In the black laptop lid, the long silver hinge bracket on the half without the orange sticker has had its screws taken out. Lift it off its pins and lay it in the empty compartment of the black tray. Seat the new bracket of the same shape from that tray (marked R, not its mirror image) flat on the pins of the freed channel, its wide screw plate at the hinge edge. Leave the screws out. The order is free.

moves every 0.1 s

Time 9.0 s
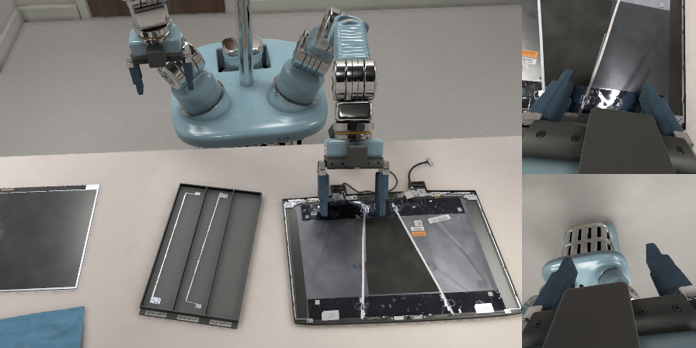C551 R446667440500600500401500489094e420638510 L536676365500573432400500501090e542661480

hold
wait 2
L501499502
hold
L500500501
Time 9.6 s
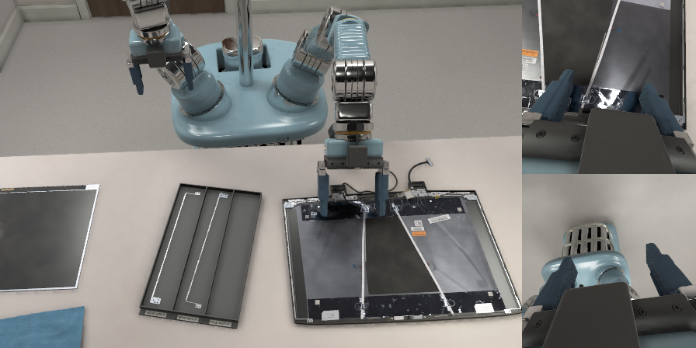C551 R446667440500600500401500489094e420638510 L536676365500573431400500500090e542661480

hold
L500500501
hold
hold
L500500501
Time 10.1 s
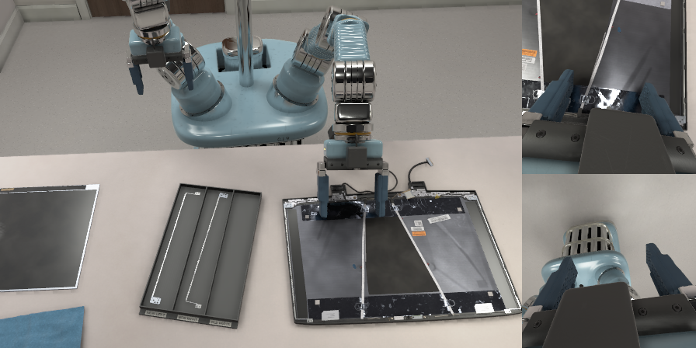C551 R446667440500600500401500489094e420638510 L536677365500573432400500500090e542661480

hold
L500500501
hold
L500499501
L500499501
